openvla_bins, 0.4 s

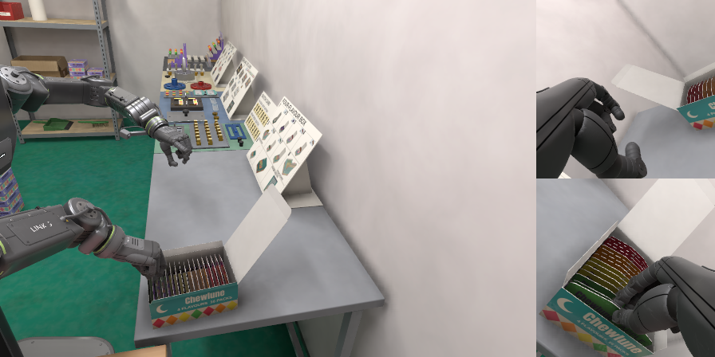R -252 206 731, 4 86 51, 95 -19 25, 0, tips 12 36 104, 20 44 105, 5 45 105, -9 36 47, -18 35 43. L -233 -34 912, 35 92 17, -72 15 68, 18, tips 14 -18 91, 14 -61 92, 5 -37 62, -8 -34 55, -18 -32 50. Base. Camera 643, 6 -87 -49

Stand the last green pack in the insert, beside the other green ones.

128 129 128 128 128 128 0 127 124 129 129 129 129 129 129 128 128 128 128 128 128 128 128 128 128 128 128 128 57 128 128 128 128 128 128 128 128 128 128 128 128 128 128 128 128 128 128
